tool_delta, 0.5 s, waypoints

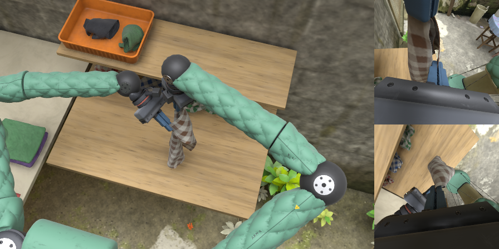R -24 1222 706, 0 100 0, 56 0 -83, 3. L -53 1328 685, 66 57 -48, -58 0 -81, 2. Base. Camera 1705, 0 89 46, 100 -1 0

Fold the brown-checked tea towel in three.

R516506500500500520500 L499499495522498483498 B500500500
